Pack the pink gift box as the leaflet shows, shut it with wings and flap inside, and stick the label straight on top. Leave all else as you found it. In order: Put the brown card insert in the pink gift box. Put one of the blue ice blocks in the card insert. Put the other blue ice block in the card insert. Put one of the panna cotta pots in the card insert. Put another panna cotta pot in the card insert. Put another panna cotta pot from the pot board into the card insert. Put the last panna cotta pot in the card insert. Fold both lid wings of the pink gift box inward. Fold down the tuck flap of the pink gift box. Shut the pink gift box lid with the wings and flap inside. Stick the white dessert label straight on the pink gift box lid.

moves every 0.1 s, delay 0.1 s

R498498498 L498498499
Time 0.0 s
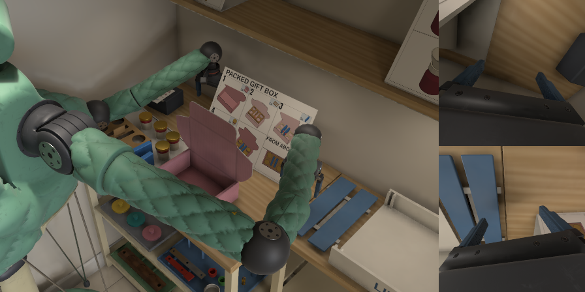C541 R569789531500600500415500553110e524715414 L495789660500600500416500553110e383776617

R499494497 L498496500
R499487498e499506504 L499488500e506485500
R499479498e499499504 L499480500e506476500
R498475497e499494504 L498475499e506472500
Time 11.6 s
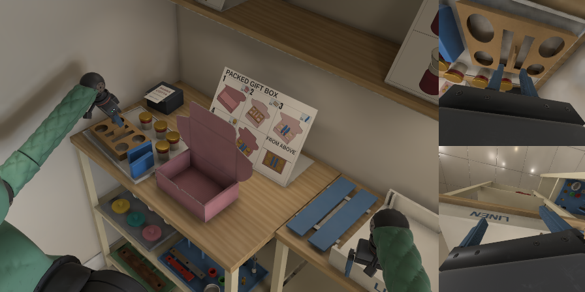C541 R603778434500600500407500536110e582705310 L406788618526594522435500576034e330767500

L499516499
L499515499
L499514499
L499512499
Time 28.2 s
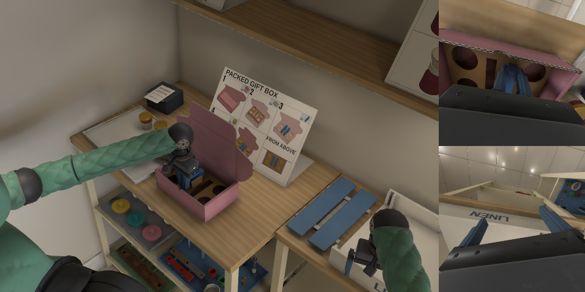C541 R603778434500600500407500536110e582705310 L472798544500600500429501571019e353761505

L499498499500500500510
L499499499500500500506
hold
hold
hold
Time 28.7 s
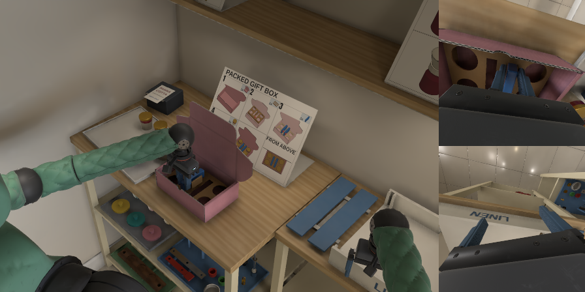C541 R603778434500600500407500536110e582705310 L473799544500600499429500571025e353761505

L498491500
L498481500
L497474501
L494473502
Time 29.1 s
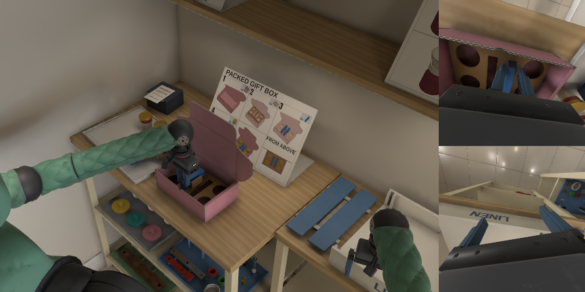C541 R603778434500600500407500536110e582705310 L473795544500600500429500571025e353760506

L484475510500501499500
L471482520500501499506
L460487528500501500500
L456489531500502500513
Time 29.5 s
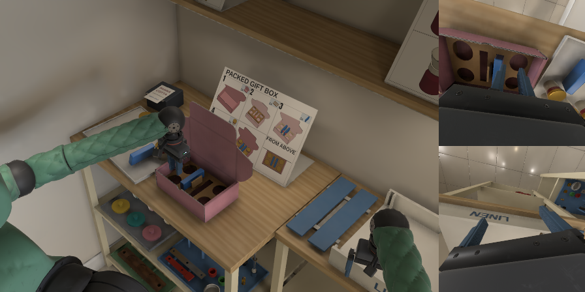C541 R603778434500600500407500536110e582705310 L464785551501600500430501571026e347756508

L456491531500502500500e475487507
L456492531500501500505e475486507
L455491532500501500500
L454491532500502500500
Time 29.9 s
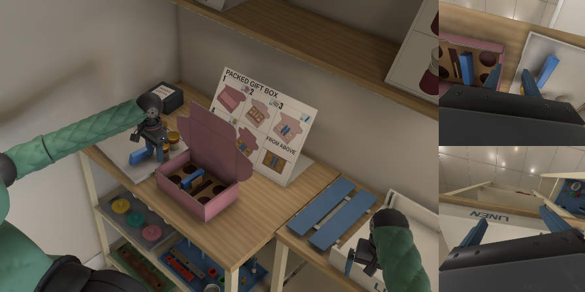C541 R603778434500600500407500536110e582705310 L445782565501600500432501573043e333751511

L455491532
L457493530501501501500
L465498523501501501500
L475505517500501500503
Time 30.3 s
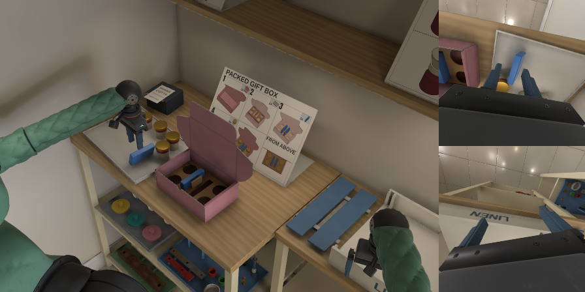C541 R603778434500600500407500536110e582705310 L427779578500600500433500574043e321747512

L486510509
L494510503
L498509500
L499508499
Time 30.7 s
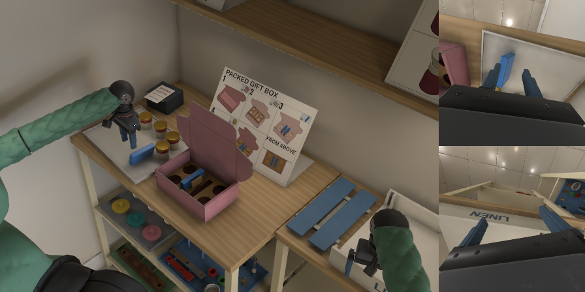C541 R603778434500600500407500536110e582705310 L422783582500600500434500575046e318747512

L499506499
hold
hold
L499497499
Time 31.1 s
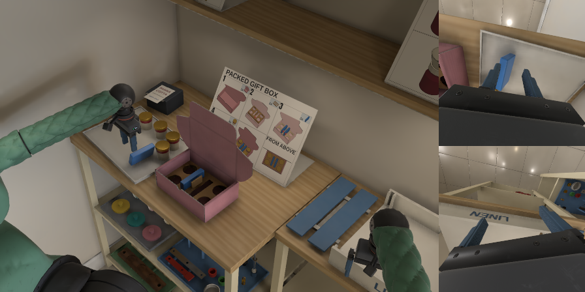C541 R603778434500600500407500536110e582705310 L422786582500600500434500575046e318748511

L504489498
L510482498
L515483498501501500500
L516489497
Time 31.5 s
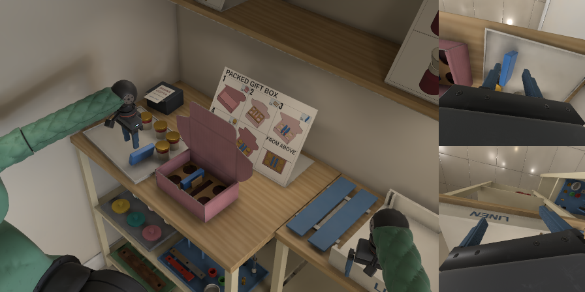C541 R603778434500600500407500536110e582705310 L424782582500600500434500575046e319747512

L509499497
L502507499
L498510499
L498508499
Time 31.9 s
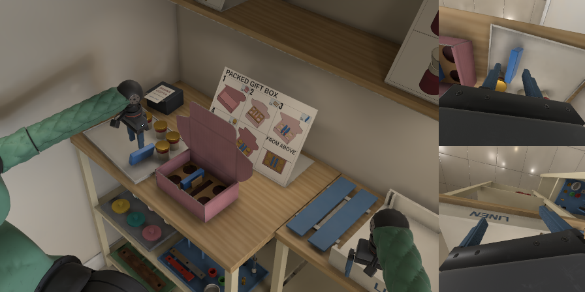C541 R603778434500600500407500536110e582705310 L429782581500600501434500575046e323746513

L499507499
L499506500
L499503500
hold
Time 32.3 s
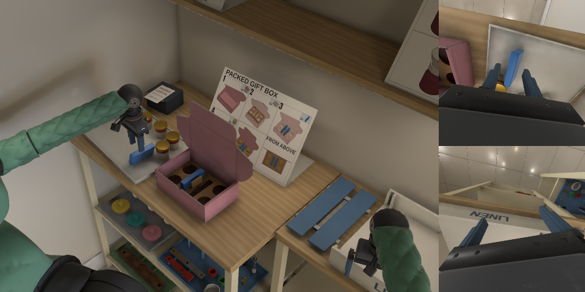C541 R603778434500600500407500536110e582705310 L429785581500600500434500575046e323748512

hold
hold
L497507498
L496515497499500500500e505503499
L497518497
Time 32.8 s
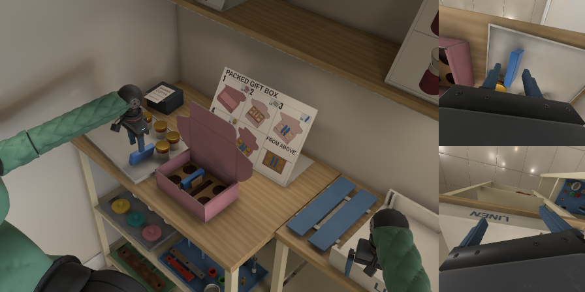C541 R603778434500600500407500536110e582705310 L429787581500600501434500575046e323749511

L498517499
L499516499
L498512499
L499507499
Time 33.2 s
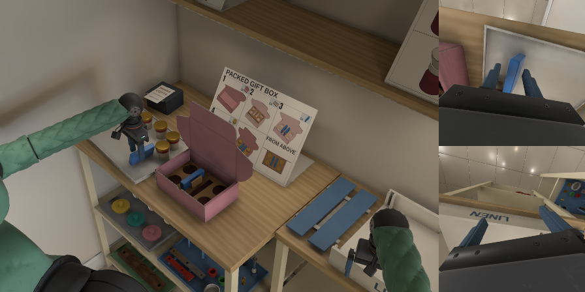C541 R603778434500600500407500536110e582705310 L428795580500600500434500575046e323751510

hold
L499498499
L498498499500500500460
L499498500500500500460
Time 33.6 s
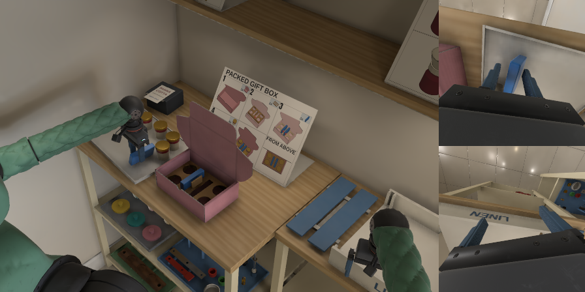C541 R603778434500600500407500536110e582705310 L428797580500600500434500575046e323752510

L499498500500500500460
L499498499500500500463
hold
L500502498500500499500
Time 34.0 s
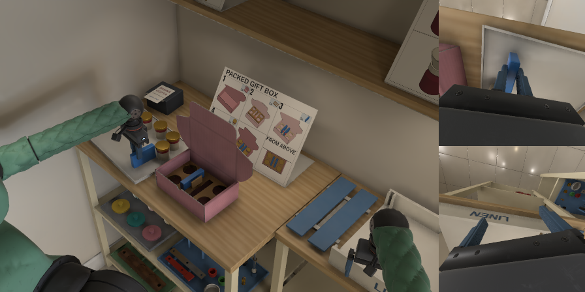C541 R603778434500600500407500536110e582705310 L428796580499600500434500575019e323751510

L499501499
hold
hold
L499490499
L499480499
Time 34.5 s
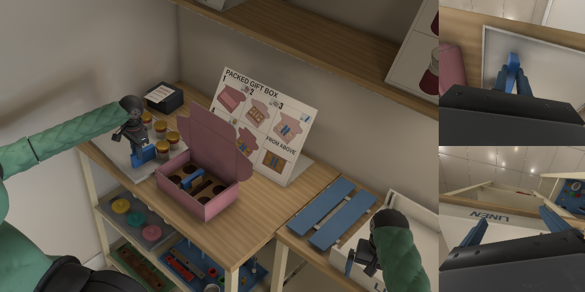C541 R603778434500600500407500536110e581705310 L428796580500600500434500575019e323751510

L499473500
L498471499
L499470499
L500472498
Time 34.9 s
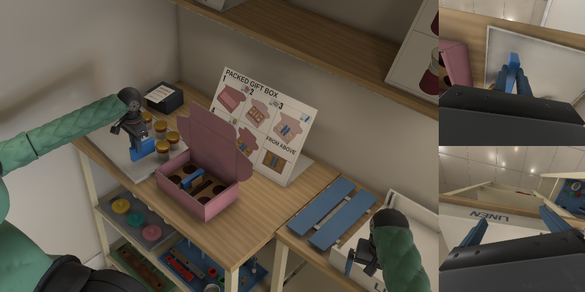C541 R603778434500600500407500536110e582705310 L428787580500600500434500575019e322748511

L505474495
L511477490501500500500
L523485480502499501500
L533491471503498501500e526501503
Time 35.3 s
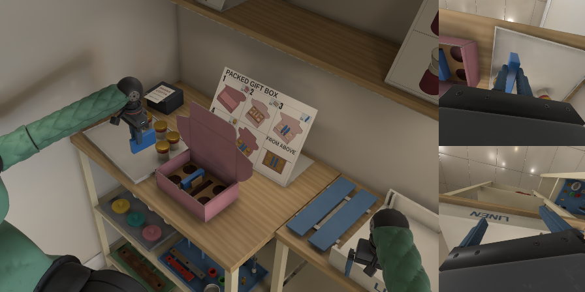C541 R603778434500600500407500536110e582705310 L431776578500600501434500575019e324745513

L539495467504498501500
L540497466504499500500
L539499466504499500500e533505499
L539500466504498500500e530493504
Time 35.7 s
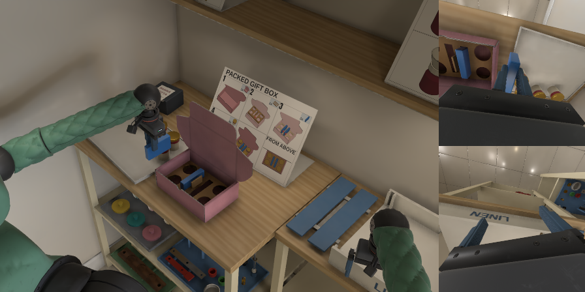C541 R603778434500600500407500536110e582705310 L445774567498600505433495574019e334747513

L539500466504498500500e532491505
L539502465503499500500e536499500
L538505465503499501500
L537505467504498501500
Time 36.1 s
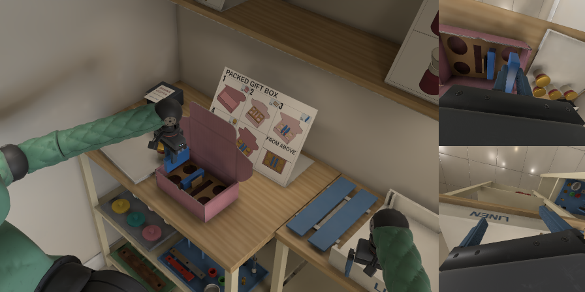C541 R603778434500600500407500536110e582705310 L465776550497599511431490571019e345746514

L533508470504498500500
L526510475503499500500
L515514484
L506517492
